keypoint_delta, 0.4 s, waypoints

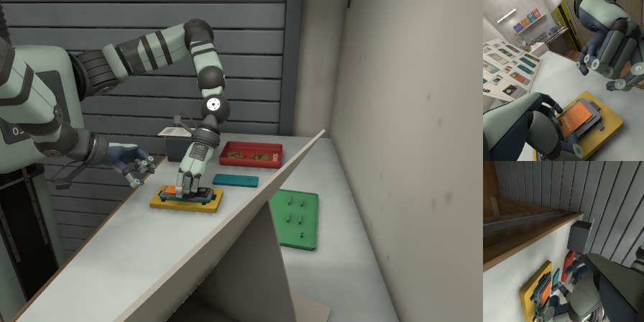R -204 320 614, 76 64 -11, 14 1 99, 28, tips 13 11 90, 13 67 92, 5 37 62, -8 34 55. L -129 350 611, -26 97 5, 14 -1 99, 26, tips 14 -13 91, 14 -66 92, 5 -37 60, -8 -34 54. Base. Camera 376, 0 41 91, 100 -1 0

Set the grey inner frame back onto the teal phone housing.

R500500500499500495500500504t500500500i500500500m500500500r500500500 L500491500500499495501499504t500500500i500501500m500500501r500500500 B500500500
